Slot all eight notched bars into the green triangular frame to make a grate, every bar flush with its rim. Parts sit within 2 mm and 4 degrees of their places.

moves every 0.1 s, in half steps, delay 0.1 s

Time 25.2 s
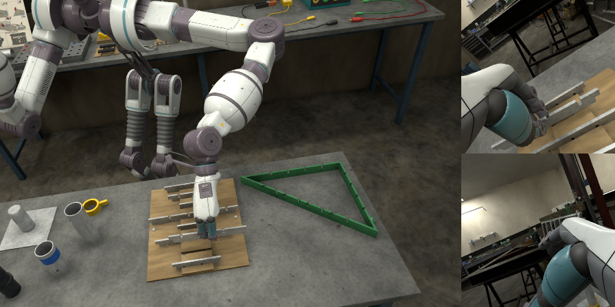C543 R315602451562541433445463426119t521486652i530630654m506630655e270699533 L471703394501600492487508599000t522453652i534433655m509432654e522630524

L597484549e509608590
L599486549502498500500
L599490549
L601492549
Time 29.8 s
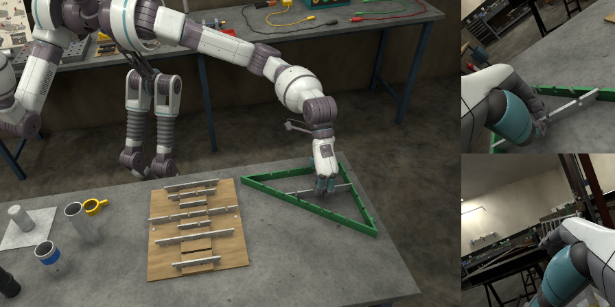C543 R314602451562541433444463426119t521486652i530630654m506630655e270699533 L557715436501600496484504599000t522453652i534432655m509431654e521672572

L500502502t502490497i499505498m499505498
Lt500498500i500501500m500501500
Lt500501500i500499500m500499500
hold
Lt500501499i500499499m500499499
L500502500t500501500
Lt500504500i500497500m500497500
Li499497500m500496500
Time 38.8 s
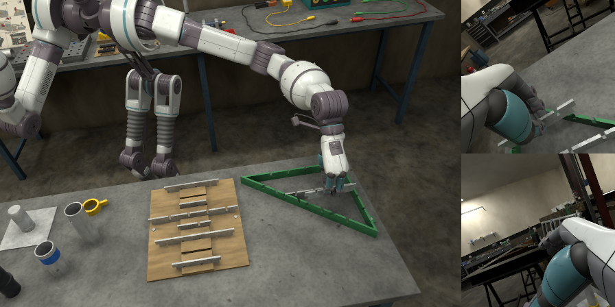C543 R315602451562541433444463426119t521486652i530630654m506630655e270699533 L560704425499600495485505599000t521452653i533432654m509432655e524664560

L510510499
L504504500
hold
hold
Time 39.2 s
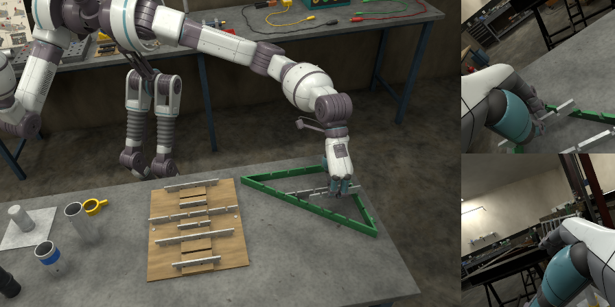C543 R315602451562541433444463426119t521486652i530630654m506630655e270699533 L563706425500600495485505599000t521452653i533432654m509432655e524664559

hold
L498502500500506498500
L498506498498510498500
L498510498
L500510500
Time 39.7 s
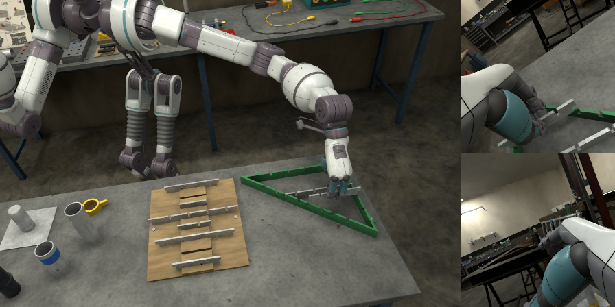C543 R315602451562541433444463426119t521486652i530630654m506630655e270699533 L562707424501600494489506599000t521452653i533432654m509432655e524665559

L500510500
L500508500
L500510500
L500510500
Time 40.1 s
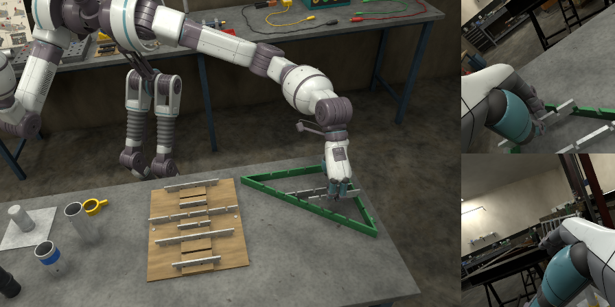C543 R315602451562541433444463426119t521486652i530630654m506630655e270699533 L562709424501600494489506599000t521452653i533432654m509432655e523665559

L500510500
L498508500
L498510502
L500510502
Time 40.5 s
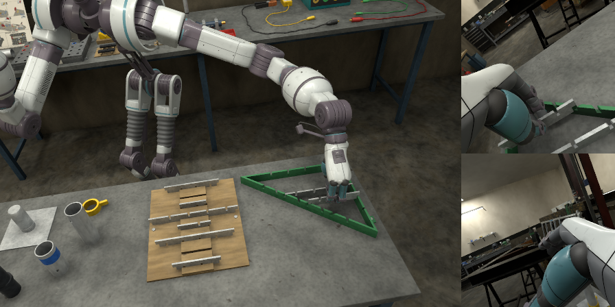C543 R315602451562541433444463426119t521486652i530630654m506630655e270699533 L562711424501600494489506599000t521452653i533432654m509432655e523666559

L500510502
L500508500
L500510500t500484495
L500510500
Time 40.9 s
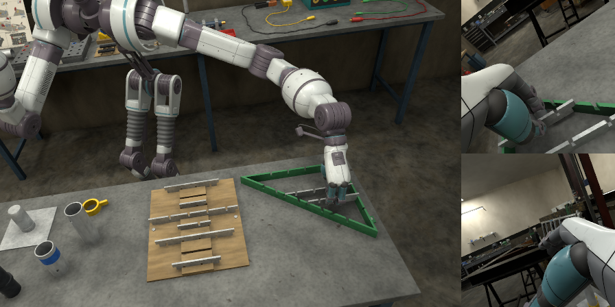C543 R315602451562541433444463426119t521486652i530630654m506630655e270699533 L562713424501600494489506599000t521452653i533432654m509432655e523667559

L500510500
L500508500
hold
hold
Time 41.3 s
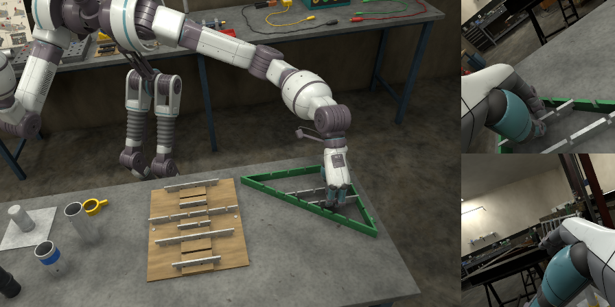C543 R315602451562541433444463426119t521486652i530630654m506630655e270699533 L562715424501600494489506599000t521452653i533432654m509432655e523668559

L500502500t500488496i499506498m500507497
Lt500496499i500502499m500502499
Lt500501500i500499500m500499500
hold
Lt500501500i500499500m500499500
Li500499500
Lt500503500i500497500m500497500
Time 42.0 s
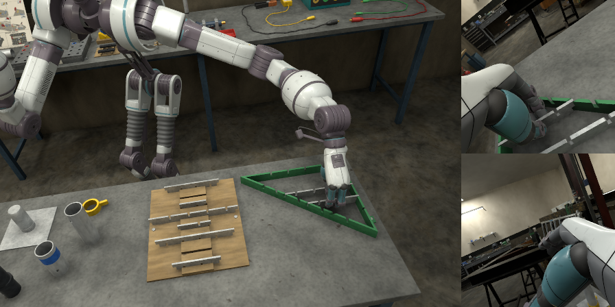C543 R314602451562541433444463426119t521486652i530630654m506630655e270699533 L562716424501600494489506599004t521454654i533430655m509430655e523668559

Lt500505499i500495500m500494499
Lm500496499
Li500498500
L500498500t501501500
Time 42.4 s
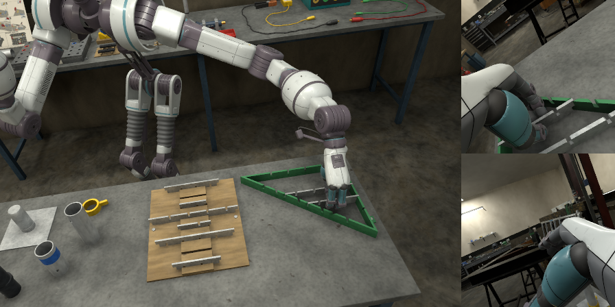C543 R315602451562541433444463426119t521486652i530630654m506630655e270699533 L562716424501600494489506599013t521458653i533425655m509425654e523668559

L500488500
L498476500500502502500
L492468500500506502500
L484468501502514500500
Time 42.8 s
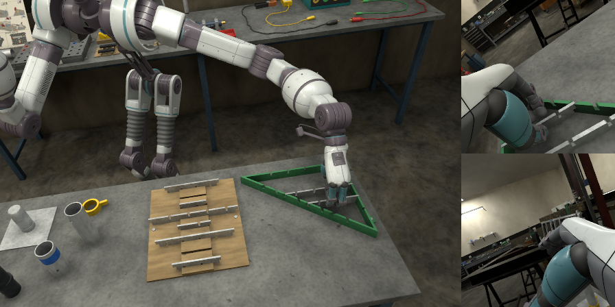C543 R315602451562541433444463426119t521486652i530630654m506630655e270699533 L562712424500600494490506599014t521459653i533425655m509425654e523667559

L474472499500522500500
L466480498500528500500e504490494
L460486498500534500500e503490490
L456488496500538500500
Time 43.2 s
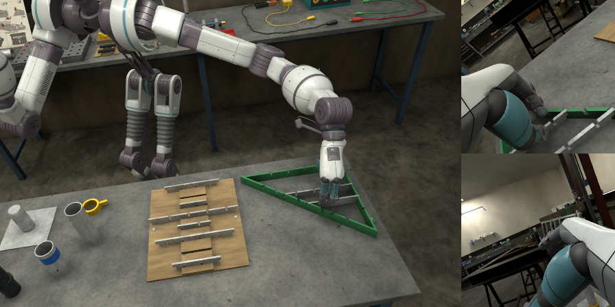C543 R314602451562541433444463426119t521486652i530630654m506630655e270699533 L556707424500600494507506600014t521459653i533425655m509425654e523666558

L454488496500540502500
L454492498502540502500
L454492498500540502500
L454492498500540502500
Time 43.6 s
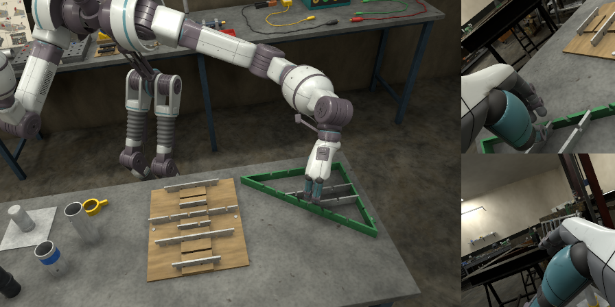C543 R315602451562541433444463426119t521486652i530630654m506630655e270699533 L547705424498600495534506594014t521459653i533425655m509425654e523664555

L454494496500540500500
L454494496500540500500
L454496498502540502500
L454494498502540502500
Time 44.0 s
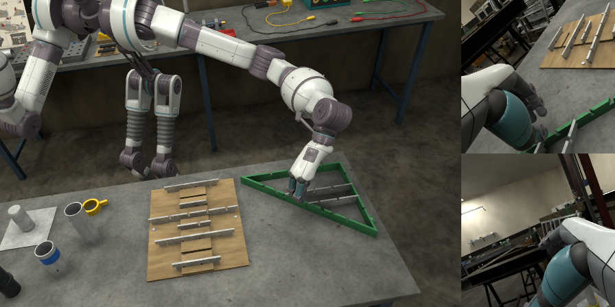C543 R315602451562541433444463426119t521486652i530630654m506630655e270699533 L537704423497600495559506580014t521459653i533425655m509425654e523663550

L454494496500540502500e500476468
L454496496500538502500
L454496496500538500500
L454496498502540500500
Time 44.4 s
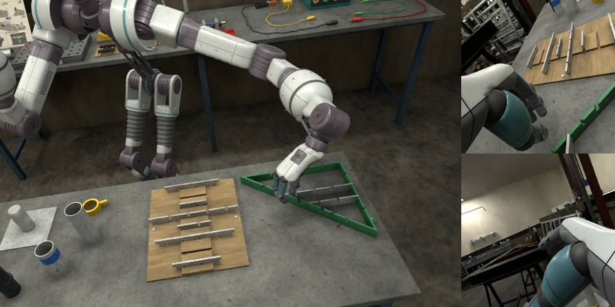C543 R315602451562541433444463426119t521486652i530630654m506630655e270699533 L527703423495600496579507560014t521459653i533425655m509425654e523659544

L454496498502540500500
L454498498502540502500
L454498498500540502500
L454498496500540502500e496466462
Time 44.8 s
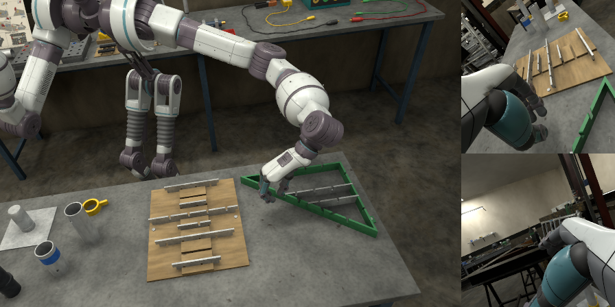C543 R314602451562541433444463426119t521486652i530630654m506630655e270699533 L517702422494600498593506535014t521459653i533425655m509425654e522655537

L454498496500538500500e498458462
L454498498502538500500
L452496499500540502500
L454498498500538502500
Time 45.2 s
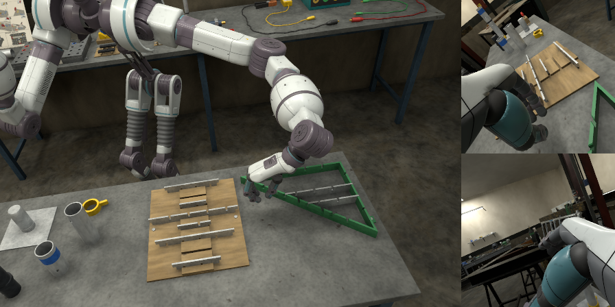C543 R315602451562541433444463426119t521486652i530630654m506630655e270699533 L508702422494600500600506508014t521459653i533425655m509425654e522647529

L462500498500532500500
L470500498502526500500e492452466
L476500499502522500500e491476472
L474498499500524502500e485522477
